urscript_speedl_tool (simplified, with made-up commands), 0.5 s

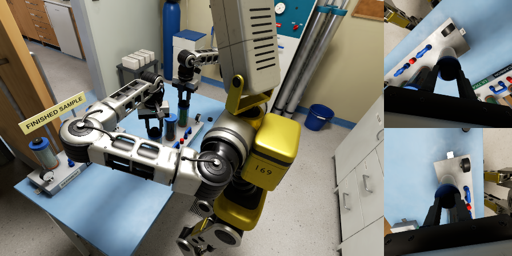R 4 529 798, 0 100 0, 90 0 -44, 29. L -106 530 585, 0 100 0, -98 0 -20, 38. Base. Camera 717, 5 66 75, 100 -8 0

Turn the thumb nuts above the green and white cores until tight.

right: speedl(in_tool([0.000, -0.001, 0.000, 0.00, 0.00, -0.95]), a=5)
right: rq_move(154)
left: speedl(in_tool([0.000, -0.001, 0.000, -0.01, 0.00, -2.04]), a=5)
left: rq_move(166)
set_base([0.000, 0.000, 0.000])
